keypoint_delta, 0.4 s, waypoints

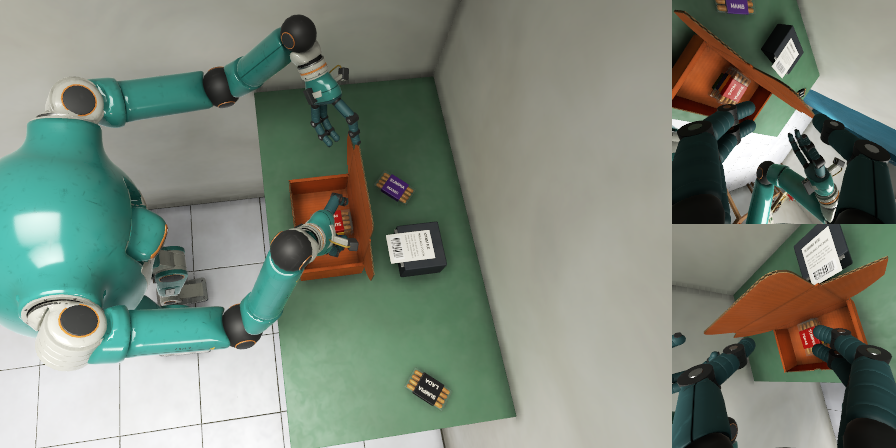R 62 1030 387, 41 75 52, -11 61 -79, 64, tips 0 -41 145, 12 40 146, -12 40 146. L 66 996 568, 42 69 -60, 59 -70 -40, 64, tips 0 41 145, 12 -40 147, -12 -40 147. Base. Camera 2116, 5 94 35, 100 -5 0

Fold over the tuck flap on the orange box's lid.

R545467460487476521434499550t500500500i500500500m500500500 L500500499503497499498503503t500500500i500500500m500500500 B500500500
